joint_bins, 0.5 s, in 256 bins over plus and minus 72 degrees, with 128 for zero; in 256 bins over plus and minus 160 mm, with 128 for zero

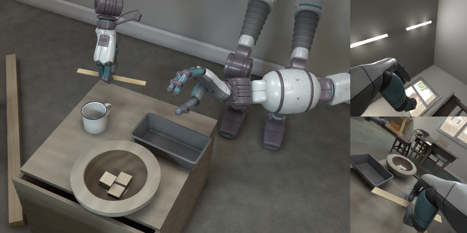R joints -29 68 28 121 41 -26 30, 439 -506 505, -1 4 -100, 100 10 -1, 5, tips 23 38 134, 27 72 135, 8 56 79. L joints 54 18 -65 102 -116 -41 113, 629 -209 672, 90 -42 -9, 3 26 -97, 55, tips 22 -20 153, 30 -95 155, 6 -95 154. Torso joints 241. Camera 1464 14 1483, -68 -18 -71, -31 95 5

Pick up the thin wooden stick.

147 149 120 124 138 122 152 0 128 128 128 128 128 128 128 128 128 130 123 127 123 128 128 128 83 128 124 128 128 133 127 128 131 127 128
